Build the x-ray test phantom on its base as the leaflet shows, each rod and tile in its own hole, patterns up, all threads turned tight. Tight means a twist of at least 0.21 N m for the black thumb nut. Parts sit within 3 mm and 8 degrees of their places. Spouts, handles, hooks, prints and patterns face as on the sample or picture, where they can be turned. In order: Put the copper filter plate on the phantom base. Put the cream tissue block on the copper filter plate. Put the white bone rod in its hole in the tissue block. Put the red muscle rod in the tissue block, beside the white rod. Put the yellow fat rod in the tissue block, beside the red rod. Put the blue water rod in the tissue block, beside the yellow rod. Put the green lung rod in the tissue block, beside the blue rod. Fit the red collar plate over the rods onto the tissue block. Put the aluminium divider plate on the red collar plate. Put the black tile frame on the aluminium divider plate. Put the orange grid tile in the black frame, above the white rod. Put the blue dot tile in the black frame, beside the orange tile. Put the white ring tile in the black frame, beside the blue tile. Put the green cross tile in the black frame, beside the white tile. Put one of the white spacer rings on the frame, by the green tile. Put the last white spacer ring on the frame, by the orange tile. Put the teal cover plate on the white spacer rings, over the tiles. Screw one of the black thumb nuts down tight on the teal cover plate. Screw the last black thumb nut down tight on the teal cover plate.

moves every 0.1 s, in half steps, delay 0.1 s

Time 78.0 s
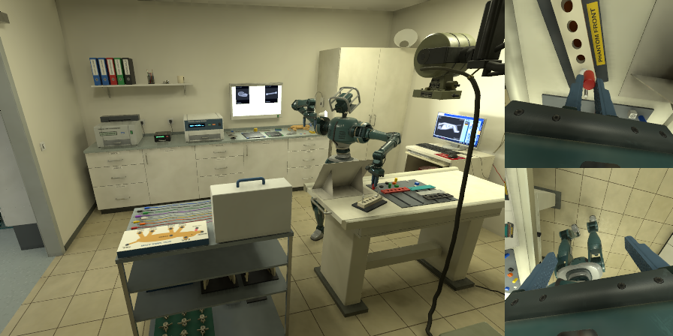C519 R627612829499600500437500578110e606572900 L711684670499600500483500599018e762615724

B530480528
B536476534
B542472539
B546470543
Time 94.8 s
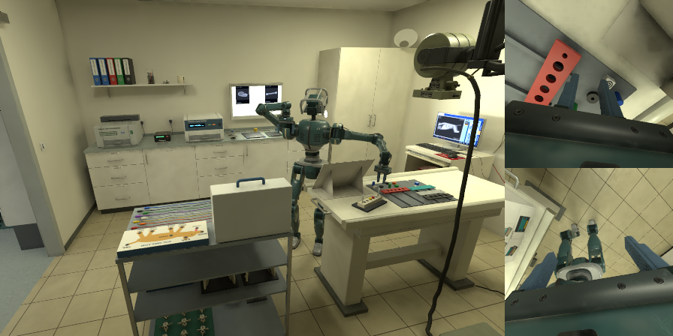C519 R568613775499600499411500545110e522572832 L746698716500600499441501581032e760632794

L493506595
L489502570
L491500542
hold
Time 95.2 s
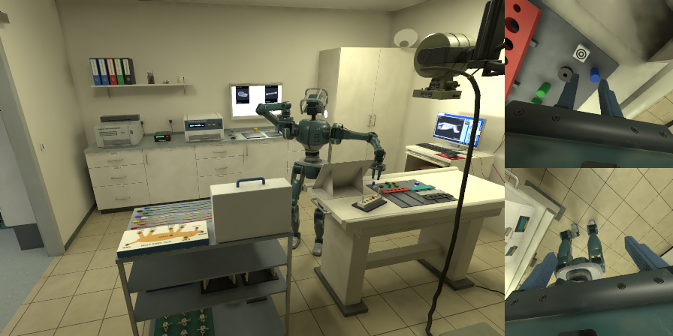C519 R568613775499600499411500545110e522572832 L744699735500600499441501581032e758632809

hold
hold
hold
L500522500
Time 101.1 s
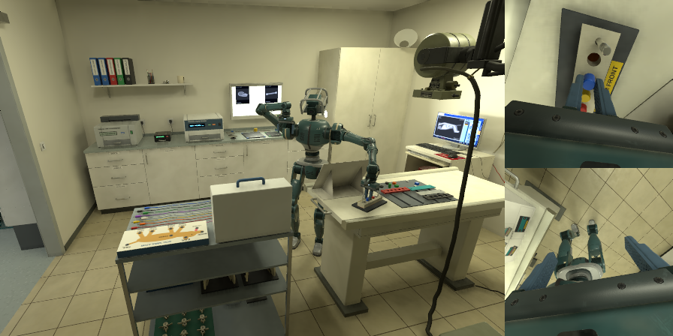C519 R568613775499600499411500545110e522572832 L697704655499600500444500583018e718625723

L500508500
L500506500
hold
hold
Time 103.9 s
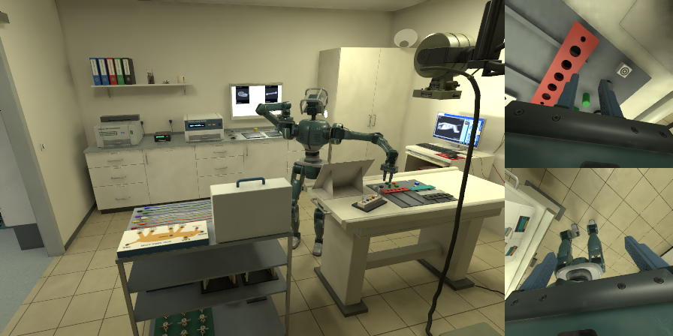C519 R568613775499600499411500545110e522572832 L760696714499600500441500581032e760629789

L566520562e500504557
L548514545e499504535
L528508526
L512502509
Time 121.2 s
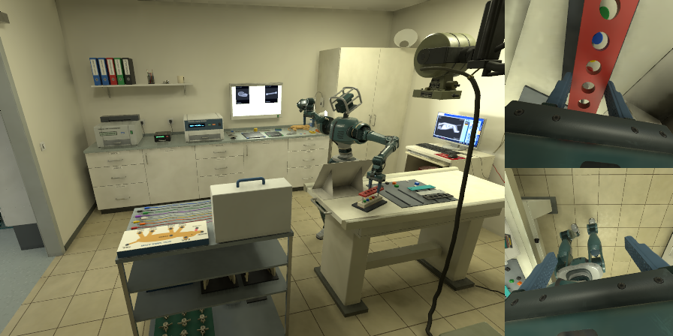C519 R629613847499600500456500590110e626572921 L709693664499600500444500583051e758621719

L500510500
L500510500
L500510500
L500510500
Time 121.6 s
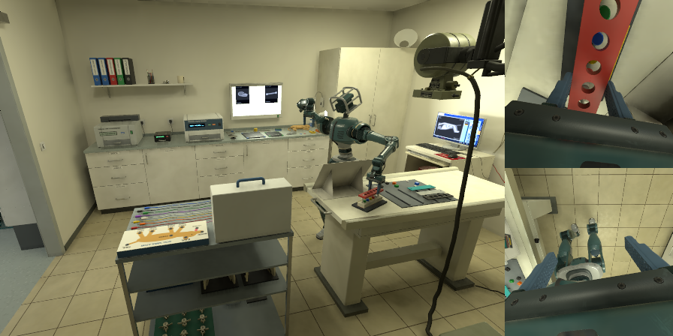C519 R629613847499600500456500590110e626572921 L709695664499600500444500583051e758621719

L500510500
L500510500
L500510500
L500510500
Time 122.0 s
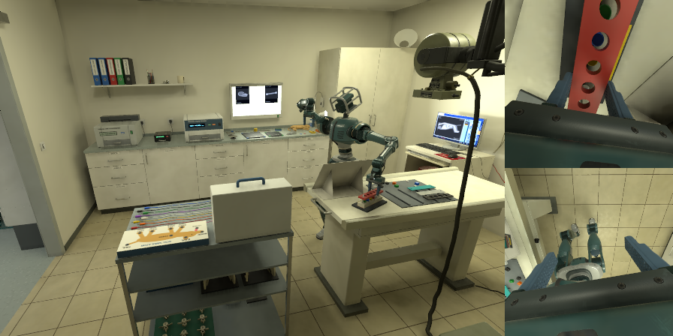C519 R629613847499600500456500590110e626572921 L709697664499600500444500583051e757622719

L500510500
L500510500
L500510500
L500510500
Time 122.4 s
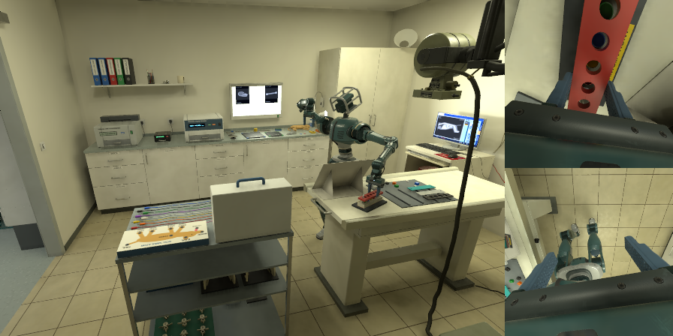C519 R629613847499600500456500590110e626572921 L709700664499600500444500583051e756622719

L500510500
L500508500
L500508500
L500510500
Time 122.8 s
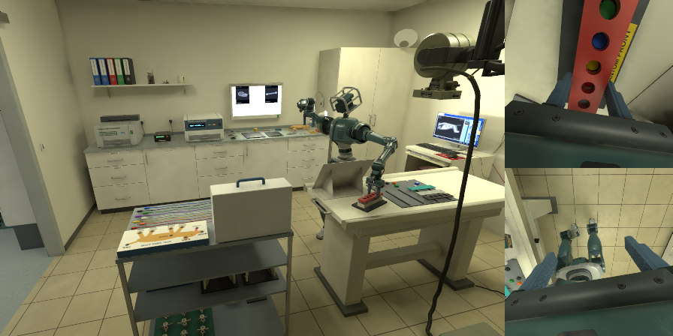C519 R629613847499600500456500590110e626572921 L709702664499600500444500583051e755622718

L500510500
L500510500
L501510502
L501508502
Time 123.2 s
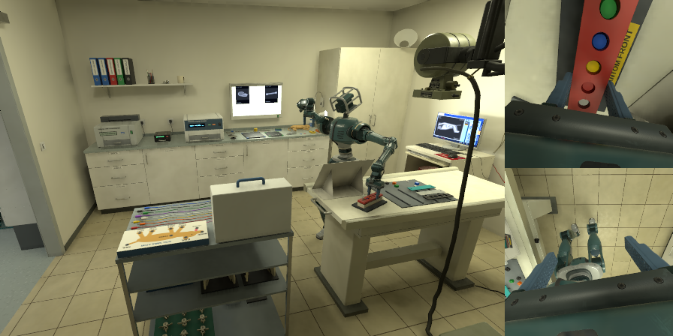C519 R629613847499600500456500590110e626572921 L709705664499600500444500583051e755623718

hold
hold
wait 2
L500500500500500500510
hold
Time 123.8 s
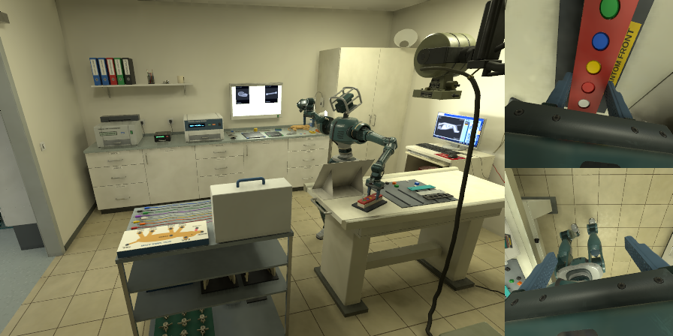C519 R629613847499600500456500590110e626572921 L709705664499600500444500583053e754623718

hold
hold
L500490500
L500470500
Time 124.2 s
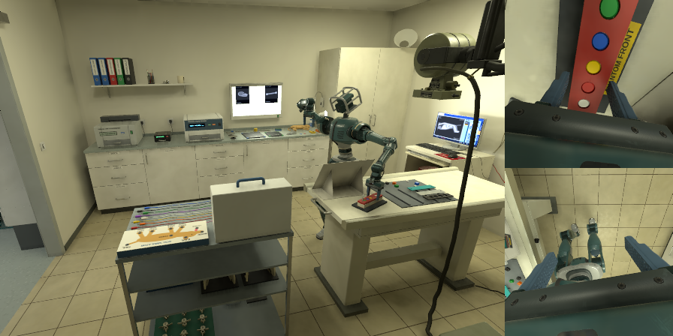C519 R629613847499600500456500590110e626572921 L709705664499600500444500583061e755623718

L509460504
L526464513500502500500
L549476526500504500503
L572492540500506500500
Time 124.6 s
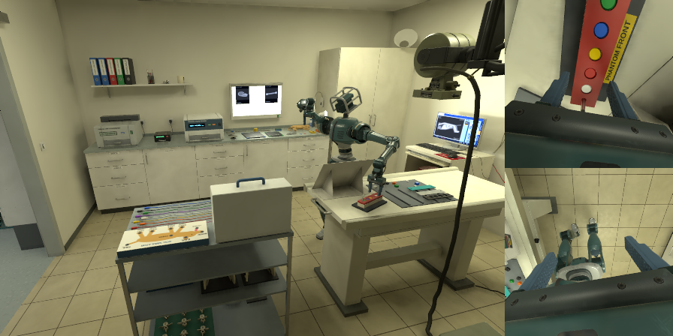C519 R629613847499600500456500590110e626572921 L715697667499600499445500584062e764621721

L592502550500508500500e590502551
L601506554500510500500e593506560
L603506557501510502500e588504568
L603504557503510501500e581496572
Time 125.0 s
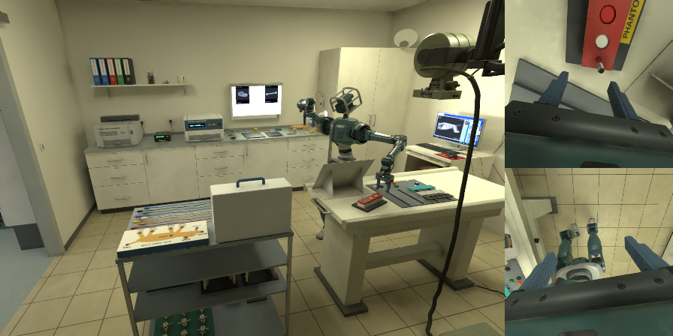C519 R629613847499600500455500590110e626572921 L736698678499600499451500587064e784622734

L603504557502508499500e571496575
L602504556502508499500e566494578
L603506553500510500500e556492576
L605504549500510500500e550492578
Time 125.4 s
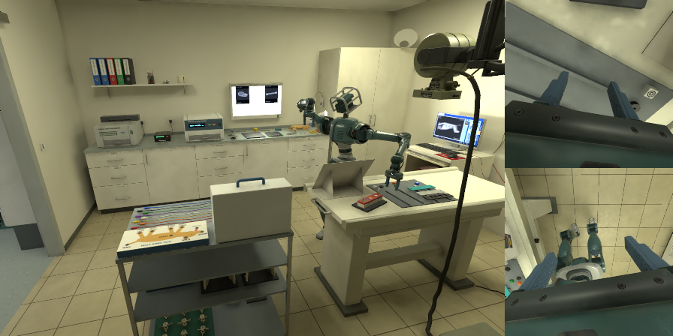C519 R629613847499600500456500590110e626572921 L759699691499600499458500591064e798620752

L608504538502510499500e538496568
L613506522502510499500e527500556
L615506509500508500500
L617504501500508500500
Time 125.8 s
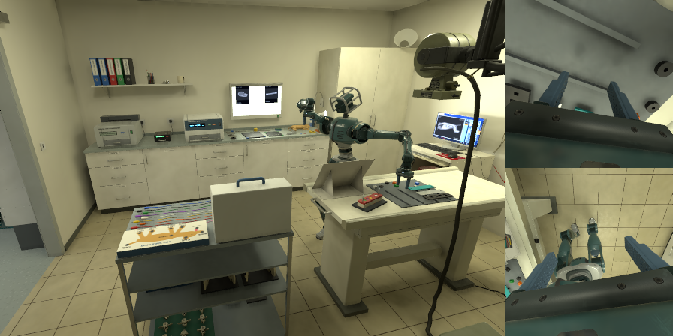C519 R629613847499600500456500590110e626572921 L784700696499600500464500593064e805620765

L618504499500510500500
L617506497500510500500
L617506497501510497500
L617504497501510497500
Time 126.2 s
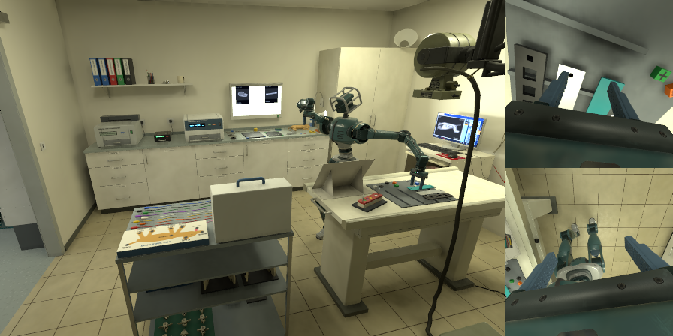C519 R629613847499600500456500590110e626572921 L810701696499600500471500596064e806622768

L615504498500510500500
L611506498500510500500
L592504497499508498500
L567502497499506498500
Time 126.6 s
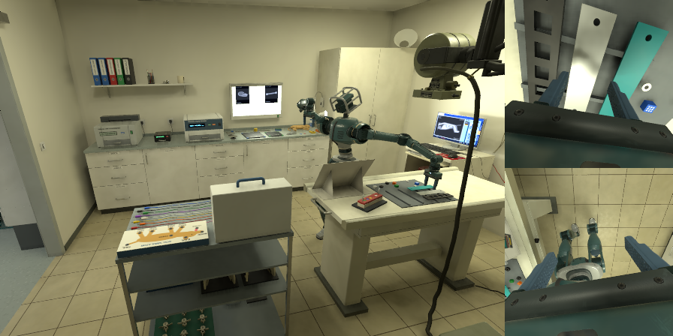C519 R629613847499600500456500590110e626572921 L834702696498600500477500597064e803628762

L540502498
L517500497
hold
hold
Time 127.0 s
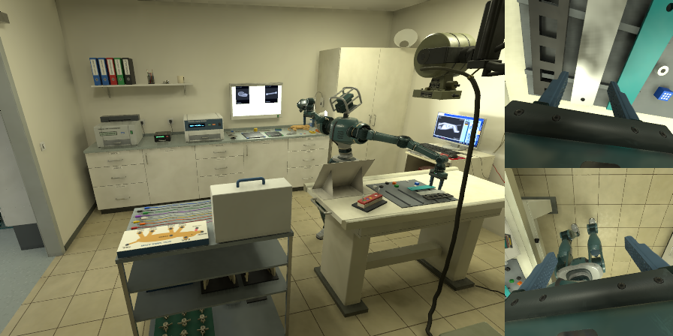C519 R629613847499600500456500590110e626572921 L839703696499600500479500598064e801630758

hold
L500520500
L498538501499500498500
L497540499
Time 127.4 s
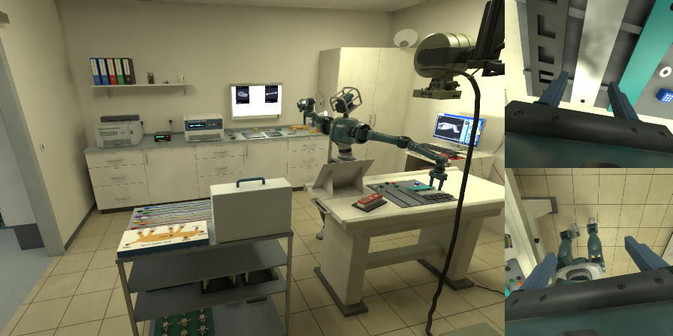C519 R629613847499600500456500590110e626572921 L839707696499600499479500598064e801632758

L498534501
L498522501
L500512500502498499479
hold
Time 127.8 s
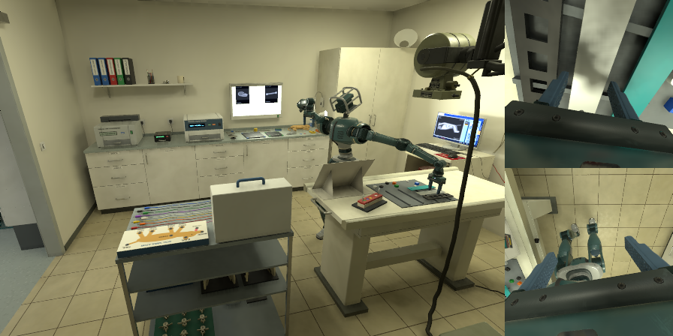C519 R629613847499600500456500590110e626572921 L839712696500600500478500598062e799635757

L500500500500500500500
hold
L497496499
L486482496
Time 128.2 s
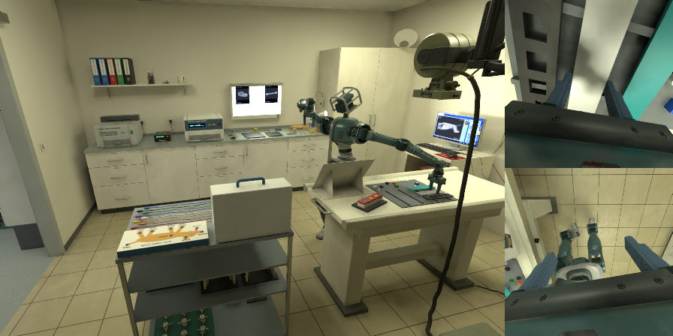C519 R629613847499600500456500590110e626572921 L838712696500600500478500598051e799635757

L470468491500498500500
L448466485500494500490
L428470478500492500500
L414476472500492500500
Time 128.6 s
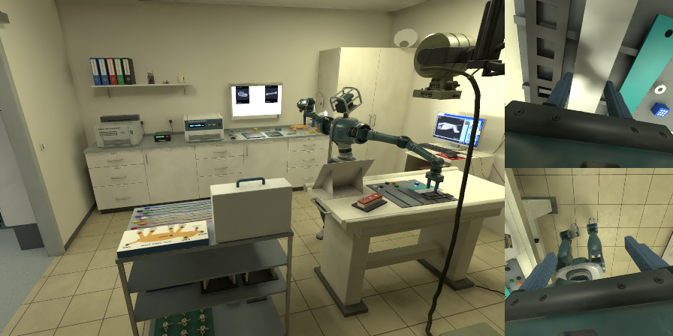C519 R629613847499600500456500590110e626572921 L828705692501600500474500597051e802629761

L403480469500492500500
L392480466498490501500
L385480466499490503500
L384480464501490502500
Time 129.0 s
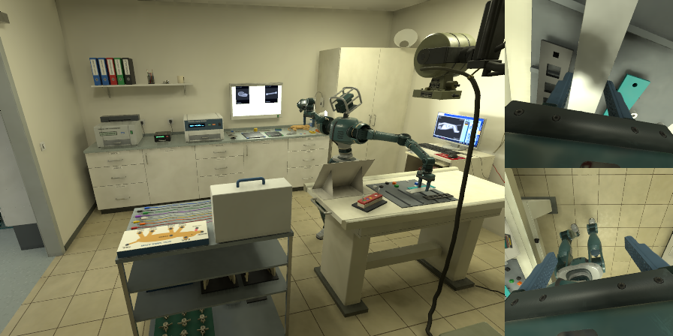C519 R629613847499600500456500590110e626572921 L804701685500600499468501595051e802625758

L384480464500490500500
L383480462500488500500
L384478464501488502500
L384478464499490503500
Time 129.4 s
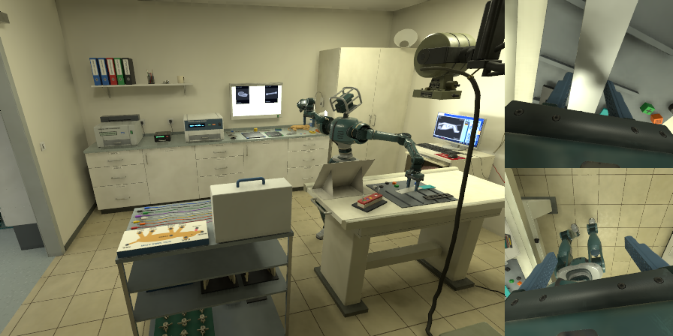C519 R629613847499600500456500590110e626572921 L779696677500600500460500592051e796622748

L384480464498490501500
L386480463500488500500
L386480463500490500500
L383478462498490501500
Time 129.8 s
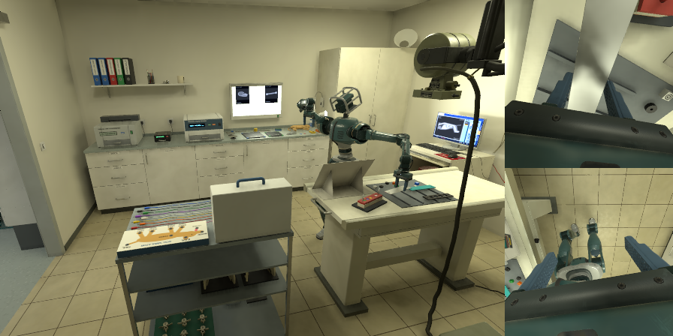C519 R629613847499600500456500590110e626572921 L753692669500600500453500588051e785621736

L384478464498490501500
L388480464500490500500
L396482466500490500500
L417484475498492501500
